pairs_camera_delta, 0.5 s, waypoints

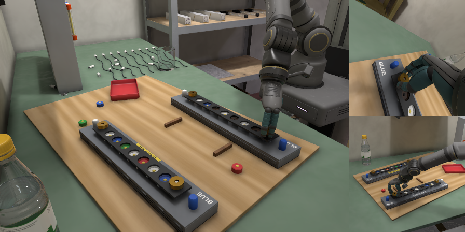R 230 34 648, 2 88 48, -39 45 -80, 21, tips 13 21 104, 18 55 106, 3 54 105. Base. Camera 411, -3 -88 -47

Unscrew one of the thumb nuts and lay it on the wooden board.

position x=-1 y=-1 z=+0 rotation rx=-1.7 ry=-45.3 rz=-24.9 grip=-15 thumb thumb_x=+0 thumb_y=+12 thumb_z=-3 index index_x=-1 index_y=-9 index_z=-3 middle middle_x=+1 middle_y=-5 middle_z=-2 | base forward=+0 left=+0 turn_left=+0.0
